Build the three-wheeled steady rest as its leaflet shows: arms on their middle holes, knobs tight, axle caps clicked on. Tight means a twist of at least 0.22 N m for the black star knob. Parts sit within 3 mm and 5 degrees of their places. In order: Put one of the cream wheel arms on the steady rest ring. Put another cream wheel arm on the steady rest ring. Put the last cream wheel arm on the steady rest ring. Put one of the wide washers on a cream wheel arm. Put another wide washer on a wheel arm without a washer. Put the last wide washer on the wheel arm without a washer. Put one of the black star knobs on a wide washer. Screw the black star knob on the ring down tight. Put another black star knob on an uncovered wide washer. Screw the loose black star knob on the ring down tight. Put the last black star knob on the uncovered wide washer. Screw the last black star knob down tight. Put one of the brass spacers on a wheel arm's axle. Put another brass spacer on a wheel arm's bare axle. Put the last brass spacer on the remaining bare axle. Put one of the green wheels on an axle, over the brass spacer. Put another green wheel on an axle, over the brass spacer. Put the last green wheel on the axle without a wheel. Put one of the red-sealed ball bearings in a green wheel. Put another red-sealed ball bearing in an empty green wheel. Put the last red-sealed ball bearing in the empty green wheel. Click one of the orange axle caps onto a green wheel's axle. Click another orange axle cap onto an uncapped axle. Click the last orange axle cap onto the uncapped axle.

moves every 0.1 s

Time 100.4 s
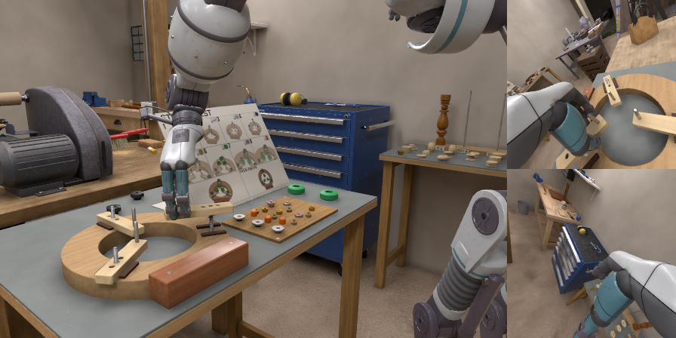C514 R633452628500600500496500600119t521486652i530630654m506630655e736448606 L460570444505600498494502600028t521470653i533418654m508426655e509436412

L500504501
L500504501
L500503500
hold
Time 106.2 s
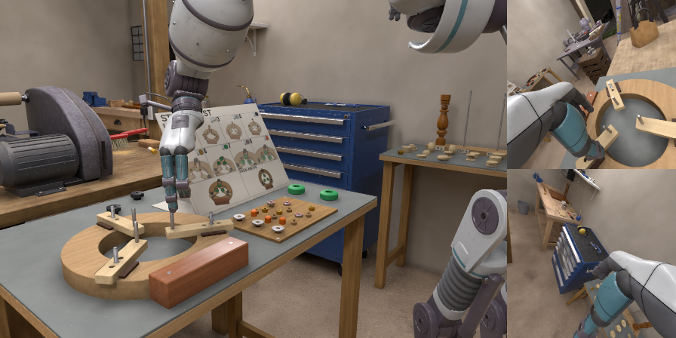C514 R633452628500600500496500600119t521486652i530630654m506630655e736448606 L460562444505600498494502600062t521494656i529385657m507439627e512433409

Lt501525496i493479495m501515457
Li493491497m501504481
Lm501501492
Lm500500496
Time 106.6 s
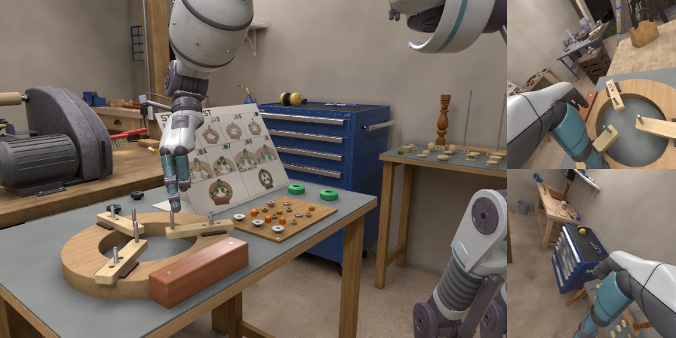C514 R633452628500600500496500600119t521486652i530630654m506630655e736448606 L460562444505600498494502600083t522513652i522372653m508447597e512433409

Lm500499496
hold
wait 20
L500497500t500494502i500508502
L501493501t500489502i500511502
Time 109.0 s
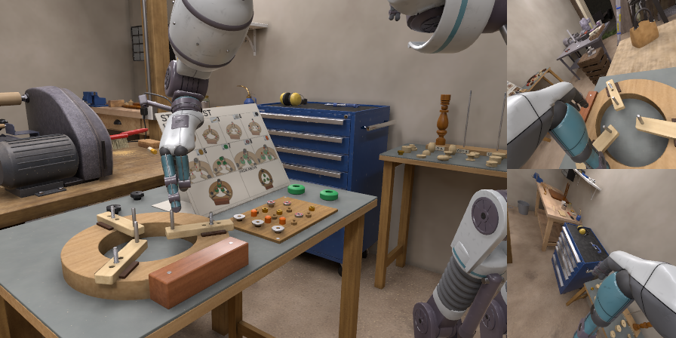C514 R633452628500600500496500600119t521486652i530630654m506630655e736448606 L460562444505600498494502600083t522513652i521372653m508446593e512433409

L502489504t500486501i500513501
L503487507500502500500t500487500i500511500
L505489510500506500500t499489500i500510500
L506492512500509500500t499490500i500510500
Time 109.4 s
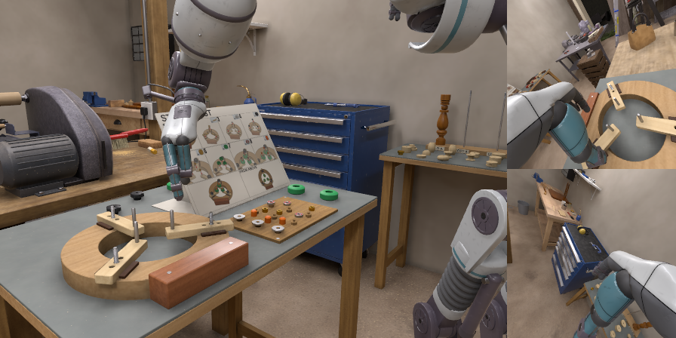C514 R633452628500600500496500600119t521486652i530630654m506630655e736448606 L462557446505600498498502600059t522496653i521388654m508446593e513430409

L507495515500512500500t500491499i500511495e502495501
L509497516500515500500t501490492i501511489e501496501
L511500517500517500500t502489485i502510484e501495501
L512501517500518500500t502490482i503509486e501494502
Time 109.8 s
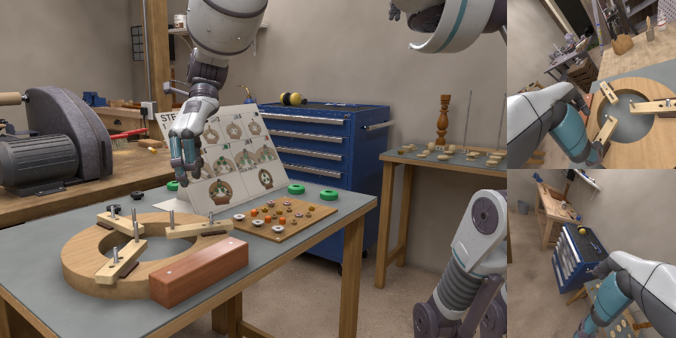C514 R633451628500600501496500600119t521486652i530630654m506630655e736448606 L465556453504600497519503598037t523482646i523404644m508446593e514427409

L513503517500518500500i502503492e501495502
L514504516501518501500t501495493i501504496
L514505515501518501500t500499498i500499500
L514506514501518500500t500496499i500503500m500500498
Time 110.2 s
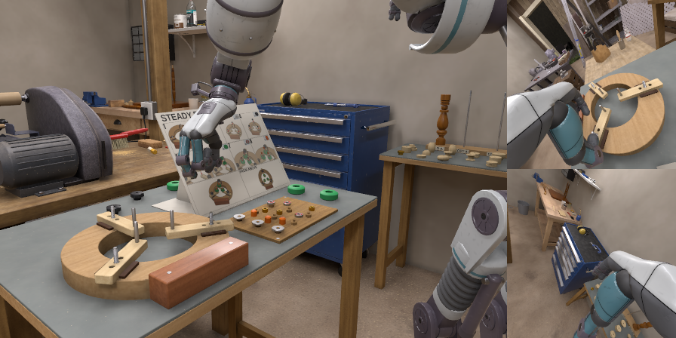C514 R633452628500600500496500600119t521486652i530630654m506630655e736448606 L471557460502600496544503590027t524475633i525409635m508446593e514425411

L514506514501518500500t500501500m500500499
L514506514501518500500t500498500i500503499m500500501
L514507514501518501500t501498499i501505498m500500501e500499500
L514509514501518501500t500493498i501508497m500500497e499501500
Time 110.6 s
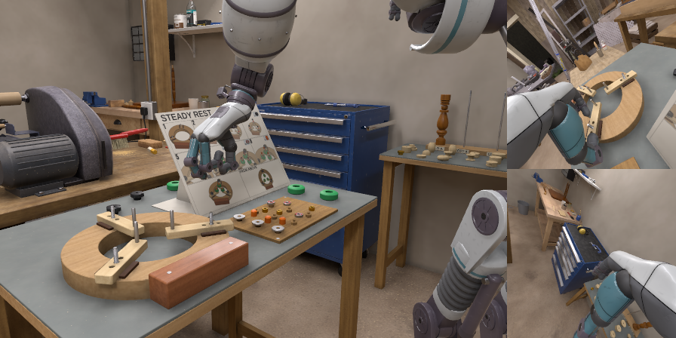C514 R633452628500600500496500600119t521486652i530630654m506630655e736448606 L476560465502600496564502577025t524474633i525411635m508446593e513423412

L514509514501518500500t500501500i500500501m501500500e498501501
L513510514501518500500t500500501m500500501
L513511514501519500500t500502501i499495501m500500502
L513512515501518500500i500498500
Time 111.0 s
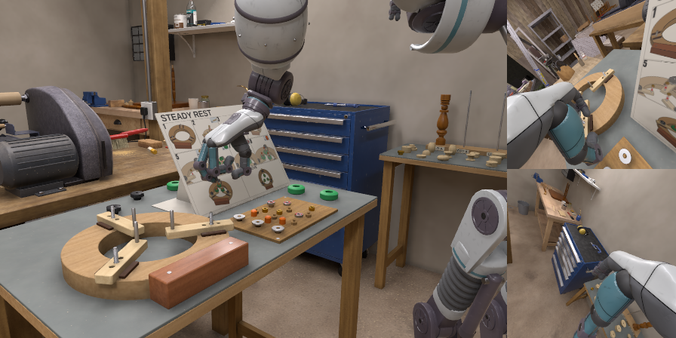C514 R633452628500600500496500600119t521486652i530630654m506630655e736448606 L482564472500600497584501554022t524472633i525412635m509446593e512424414

L512515516501518500500
L511518517501518500500
L510524515501517500500
L508528514501514500500
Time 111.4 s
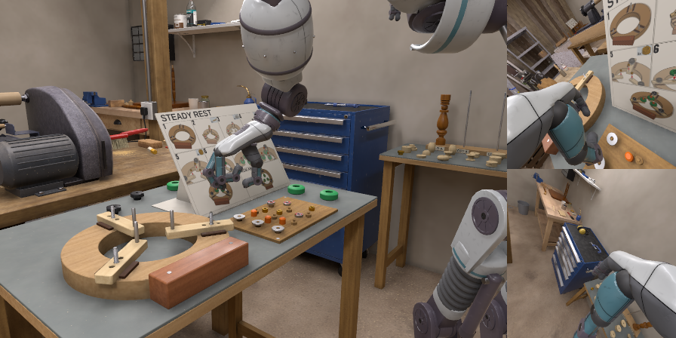C514 R633452628500600500496500600119t521486652i530630654m506630655e736448606 L487572479500600498595501530023t524472633i525411635m509446593e507428418

L505528510501509500500
L503525505501504500500e488521508
L502519502
L501513501
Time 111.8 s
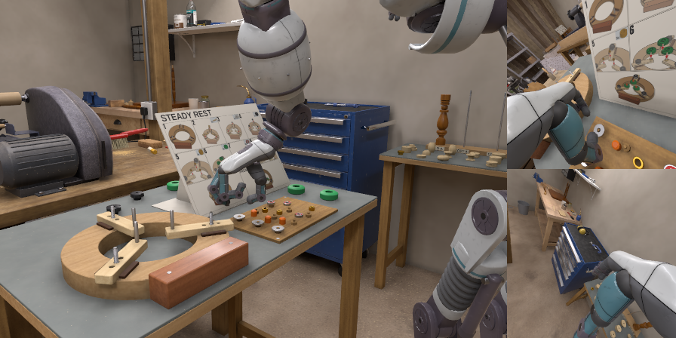C514 R632452628500600500496500600119t521486652i530630654m506630655e736448606 L489583482499600499598501522023t524472633i525411635m509446593e501436422

L500507500501500499500
L500504500
hold
hold
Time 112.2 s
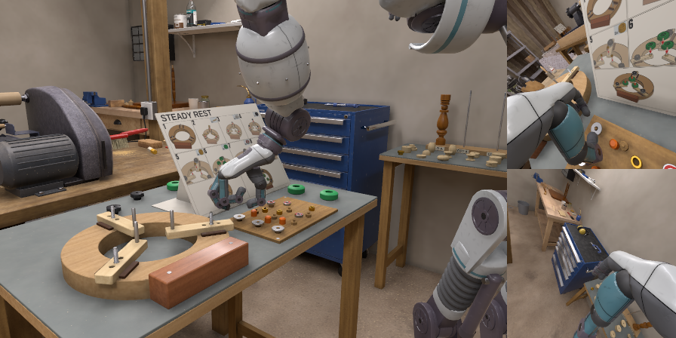C514 R633452628500600500496500600119t521486652i530630654m506630655e736448606 L489585482500600500598500522023t524472633i525411635m509446593e500438423

hold
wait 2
L500504500
L500508501
L500510501
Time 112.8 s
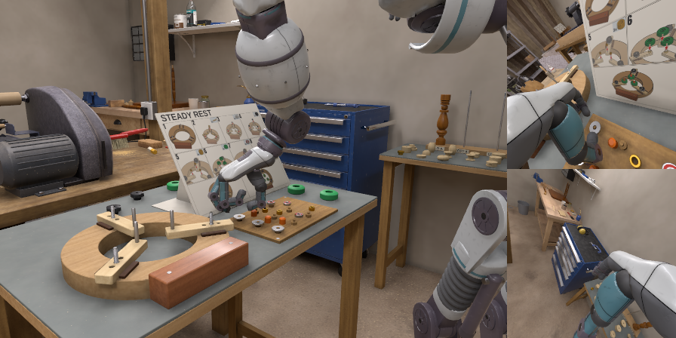C514 R633452628500600500496500600119t521486652i530630654m506630655e736448606 L489587482500600500598500522023t524472633i525411635m509446593e499439424

L499509501
L500508501
L500507500
L500506500
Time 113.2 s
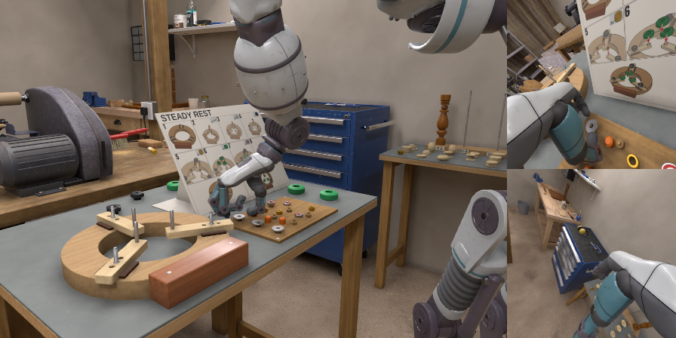C514 R633452628500600500496500600119t521486652i530630654m506630655e736448606 L489590482500600500598500522023t524472633i525411635m509446593e497442426

L500504500
L500502500
L500501500
L500501500t500498500i500502500
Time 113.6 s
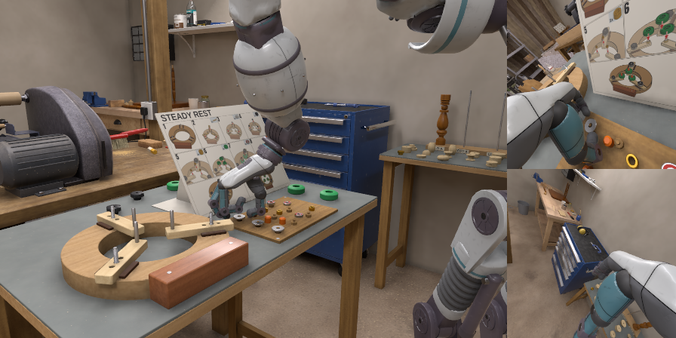C514 R633452628500600500496500600119t521486652i530630654m506630655e736448606 L489591482500600500598500522023t524472633i525412635m509446593e497443427

Lt500495500i500505500
hold
Li501505500
Lt500498500i501505500
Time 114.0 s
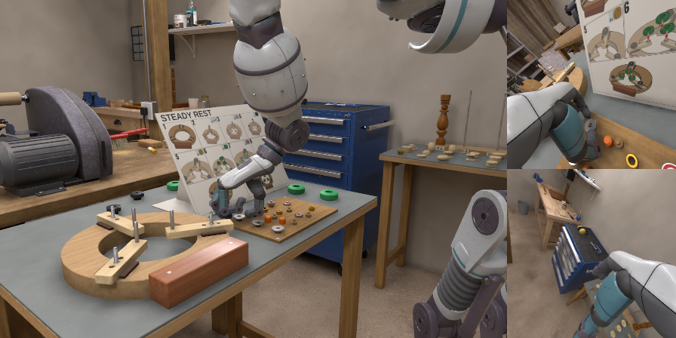C514 R633452628500600500496500600119t521486652i530630654m506630655e736448606 L489591482500600500598500522015t524467633i526417635m509446593e497443427

Li501505500
Lt500498500i501505500
Lt500497500i500505500
Lt500501500i499500500
Lt500499499i500501499m500500499
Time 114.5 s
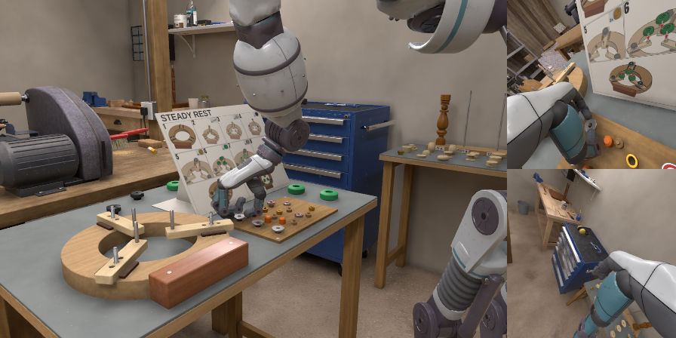C514 R633452628500600500496500600119t521486652i530630654m506630655e736448606 L489591482500600500598500522011t524466633i526422636m509446593e497443427

Lt500498498i500502498m500501496
Lt500497499
Li501503499m500500496
Lt500498500m500500496
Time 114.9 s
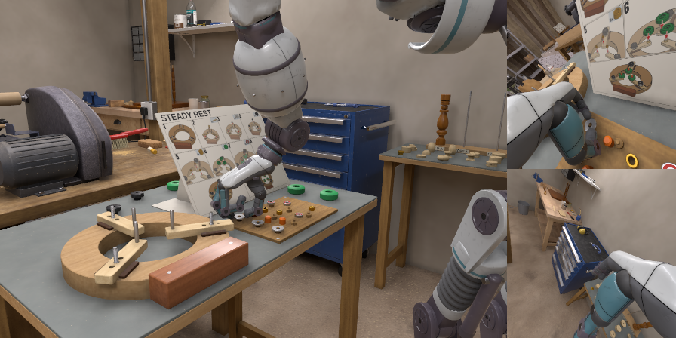C514 R633452628500600500496500600119t521486652i530630654m506630655e736448606 L489591482500600500598500522010t524465633i526422635m509446589e497443427

Li501504499m500500496
Lm500500496
L500499500m500500496
L500498500
